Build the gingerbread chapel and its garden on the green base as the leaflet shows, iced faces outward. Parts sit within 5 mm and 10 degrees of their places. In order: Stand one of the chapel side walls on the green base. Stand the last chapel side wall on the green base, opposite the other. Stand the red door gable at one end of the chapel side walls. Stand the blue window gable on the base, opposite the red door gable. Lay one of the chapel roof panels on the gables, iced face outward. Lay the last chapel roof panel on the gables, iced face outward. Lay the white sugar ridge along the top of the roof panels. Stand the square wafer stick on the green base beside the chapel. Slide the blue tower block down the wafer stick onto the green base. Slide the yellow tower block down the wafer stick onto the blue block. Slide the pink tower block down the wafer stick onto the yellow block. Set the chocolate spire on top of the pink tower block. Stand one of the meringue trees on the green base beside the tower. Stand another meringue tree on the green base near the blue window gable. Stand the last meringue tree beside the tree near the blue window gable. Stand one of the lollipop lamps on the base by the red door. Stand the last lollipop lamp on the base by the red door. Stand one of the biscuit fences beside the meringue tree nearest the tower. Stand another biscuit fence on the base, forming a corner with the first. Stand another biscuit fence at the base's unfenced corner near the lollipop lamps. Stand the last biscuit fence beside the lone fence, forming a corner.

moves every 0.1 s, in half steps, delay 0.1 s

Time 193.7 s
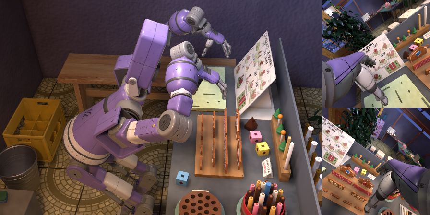C542 R540749552500600500599500489096t515488623i521606624m504606625r487607622e504730485 L558770649500600500401500510096t515512623i521394624m504394625r487393622e492768693

hold
R500496500 L500496500
R498484500e514498505 L498484500e508494498
R496468501e519492510 L498468500e513486495
R498456500500500498500e516482512 L500456500e518478491
R500454500e509476512 L500452500500500498500e520476491
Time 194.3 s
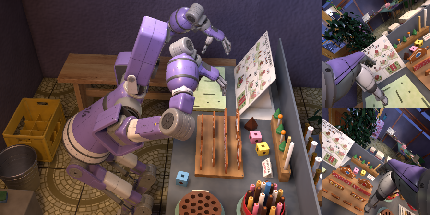C542 R539742552501600500599499489096t515488623i521606624m504606625r487607622e507728487 L558763649500600500401500510096t515512623i521394624m504394625r487393622e495765692

R500456500e506472509 L500456500e516476492
R500458500e503470505 L500458500e513472493
R500458500e501468504 L500458498e511468493
R500462500e501468504 L500460500e509468494
R500460500e501466504 L500460500e509468494
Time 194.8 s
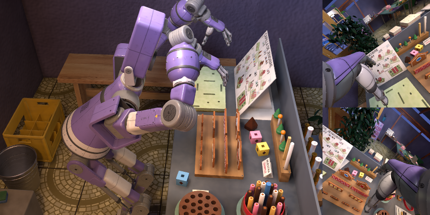C542 R539731552501600500599499489096t515488623i521606624m504606625r487607622e508721489 L558753649501600500401501510096t515512623i521394624m504394625r487393622e498759691

R500458500e499464504 L500458500e508466492
R500460500e497464503 L500460500e508468492
R502466500e499468502 L502466500e510472491
R504474501e498470499 L502476500500500502500e503476495
R504488501500500502500e499480496 L502488500e501486496
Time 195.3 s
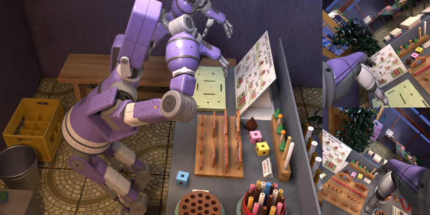C542 R539721552501600500599499489096t515488623i521606624m504606625r487607622e508712490 L558742649501600500401501510096t515512623i521394624m504394625r487393622e500750689

Re501496498 Le503498497
L500502500
hold
hold
hold
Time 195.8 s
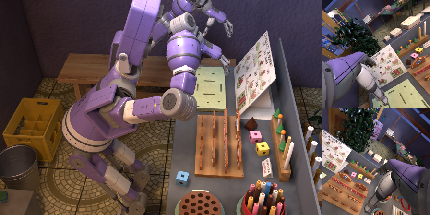C542 R540720552500600500599500489096t515488623i521606624m504606625r487607622e508710489 L558742649500600500401500510096t515512623i521394624m504394625r487393622e500749688

hold
Li501500500r500513502
Li502500500m501500500r500540494
Li502500500m502500500r502561468
Lr503552450
Lr503525452
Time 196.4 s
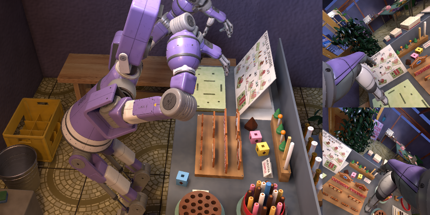C542 R540720552500600500599500489096t515488623i521606624m504606625r487607622e508709490 L558742649500600500401500510096t515512623i523394624m505394625r488447604e500749688

Li501500500
Lr500499491
Lt500499500i500503501m500501500r500500498
L499514488t500494501i500510501m500507500e493498504
L498534469t500489501i500515501m500512500e486498508
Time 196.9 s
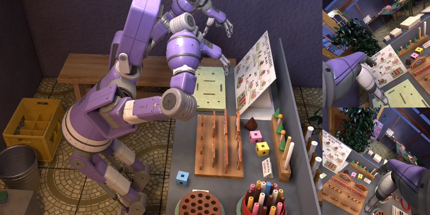C542 R540720552500600500599500489096t515488623i521606624m504606625r487607622e508709490 L558742648500600500401500510096t515512623i524396625m506394625r490460567e500749688

L496558445502500500500t500485501i500512500m500512500e493512504
L493580423504500499500t500487500i500510500m500512500e503520497
L492590413508500500500t500488500i500511500m500512500e525528483
L491592409515500500500t500487500i500512500m500512500
L493592409518500499500t500487500i500511500m500512500e555526459
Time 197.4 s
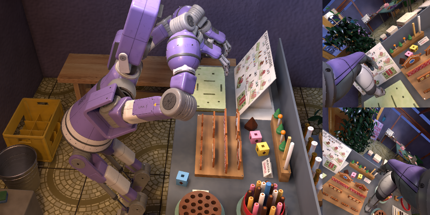C542 R540720552500600500599500489096t515488623i521606624m504606625r487607622e508709489 L556761631500600505401500510062t515492624i524417626m506414625r490460566e501753687

L493590407520500497500t500489500i500512500m500512500e558510454
L491590409520500497500t500490500i500512500m500512500e562496445
L491592407520502497500t500491500i500506500m500511500e567488433
L492592411520502499500t500498500i500504500m500505500e568482420
L492596411520500499500t500497500m500503500e570478403
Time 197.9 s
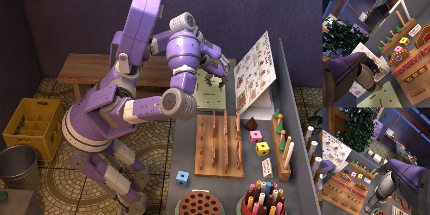C542 R540720552500600500599500489096t515488623i521606624m504606625r487607622e508709490 L554786606503597524401500511029t515476624i524432626m506432625r490460566e518755673

L492598413516500498500t500498499i500503499m500502499r500500499e563480401
L493598423508500498500t499500500i500501500m500501500e545508412
L493588442504500499500t500498500i500501500m500501500e528534431
L494576460t501491498i499504499m500504499r500500499e514542457
L497544482t500498500i500499500m501500500r500500501e503526481
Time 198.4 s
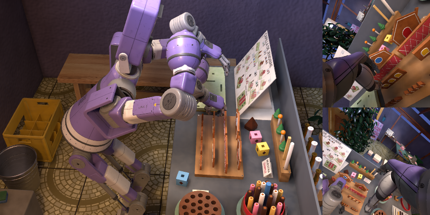C542 R540720552500600500599500489096t515488623i521606624m504606625r487607622e508709490 L553811587504594535401500510025t515474624i524435625m506434625r490460566e533755648

L499518494r500500501
Lm500498501
L500500500
hold
L501514504
L502530508498502500500t500499500i500501500m500502500
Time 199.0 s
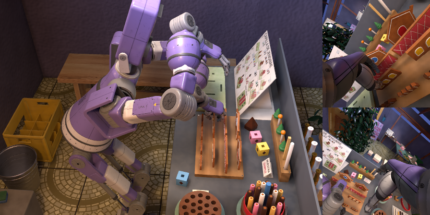C542 R540720552500600500599500489096t515488623i521606624m504606625r487607622e508709489 L553815585504594535401500510024t515473624i524434625m506434626r490460566e533759646

L503540512t500495500i500505500m500505500
R500500500 L502538514m500505500
L501528510t500495500i500505500m500506500
L501514504t500496500i500506500m500506500
Lt500496500i500505500m500506500
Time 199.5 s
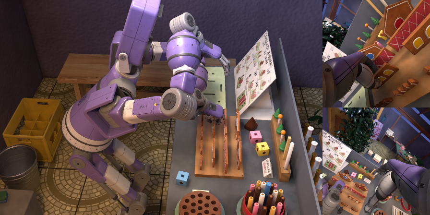C542 R540720552500600500599500489096t515488623i521606624m504606625r487607622e508709489 L553824588504594534401500511014t515468624i524438626m506439626r490460566e531763648

L500500500t500496500i500506500m500506500
Lt500496500i500506500m500506500
Lt500501500i500506500m500501499
Lt500496499i500502499m500502498
Lt501490497i499502498m500503498r500500498
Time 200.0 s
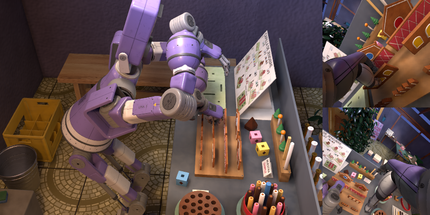C542 R540720552500600500599500489096t515488623i521606624m504606625r487607622e508709489 L553824588504594534401500511005t515466625i524446626m506446626r490460566e531763648

Lt501485496i499503498m500505498r500500497
L500490500t501487496m500506498
L500474500i498506498m499507497r500500497
L505458505r500500497e503470505
L512448515500502502500
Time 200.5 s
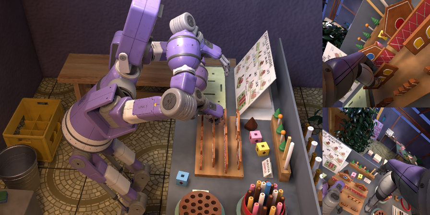C542 R540720552500600500599500489096t515488623i521606624m504606625r487607622e508709489 L553821588504594534401500511003t515464624i524445626m506446626r490460563e532760649

L525436533502510501500r500500497
L536422553502520500500
L541420570502532500500r500499497
L539426579502542500500
L535434586502548500500
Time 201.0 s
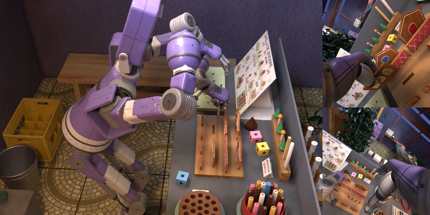C542 R540720552500600500599500489096t515488623i521606624m504606625r487607622e508709489 L561804599509594534403500526003t515464624i523445626m506446626r490460559e525750664

L530444591502550500500r500499498e398474603
L523456597502552500500e392484588
L519466605502552500500e391496574
L511480609501552498500t500489496r499498499e392506561
L506494610501550498500e402510546
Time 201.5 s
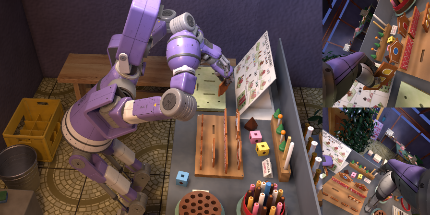C542 R540720552500600500599500489096t515488623i521606624m504606625r487607622e508709489 L569789627525593527429499570003t515464624i523445626m506446626r490458556e492745692

L498506612501550498500
L491518610503552497500
L482530606503552497500
L477540603501552498500
L474552598500552498500
